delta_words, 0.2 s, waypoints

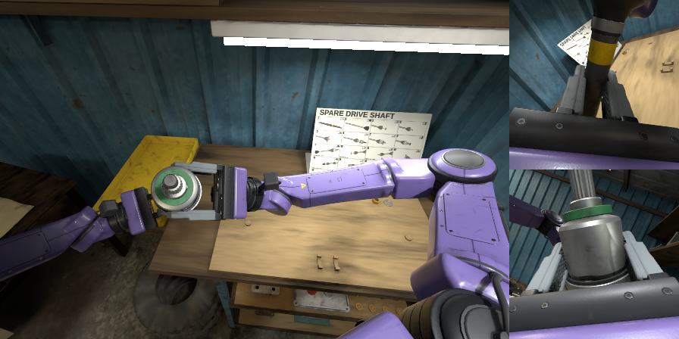R -127 293 242, -83 -47 -31, 0 -56 83, 69. L -171 432 337, 91 1 42, 33 60 -73, 25. Base. Head -23 45. Camera 714, 0 71 70, 100 0 0

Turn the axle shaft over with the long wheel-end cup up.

R left 23 up 16 away 23 tipnear 17 cw 5 tipright 7 close 10 L right 2 down 10 near 19 tipnear 17 cw 4 tipright 7 close 10 B500500500 E505500
